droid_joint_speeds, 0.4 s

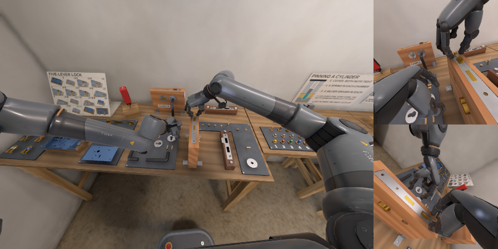R joints 60 56 -51 102 89 -60 -34, 615 -83 197, 22 -3 -98, 13 99 0, 16, tips 17 30 124, 25 62 125, 6 62 125, -13 40 65. L joints 95 57 -117 121 23 -41 135, 554 9 130, 4 -39 -92, -100 -6 -2, 25, tips 16 -18 123, 26 -75 125, 6 -44 74, -13 -40 67. Torso joints 704. Base. Camera 131 -6 612, 70 -5 -71, -7 -100 0

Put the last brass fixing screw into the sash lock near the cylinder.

[0.05, 0.02, 0.05, 0.01, 0.05, -0.07, 0.02, 0.85, 0.000, 0.000, 0.000, 0.000, 0.000, 0.000, 0.000, 0.000, 0.000, 0.000, 0.000, 0.003, 0.00, 0.00, 0.00, 0.00, 0.00, 0.00, 0.00, 0.73, 0.000, 0.000, 0.000, 0.000, 0.000, 0.000, 0.000, 0.000, 0.000, 0.000, 0.000, 0.000, 0.000, 0.000, 0.000, 0.000]
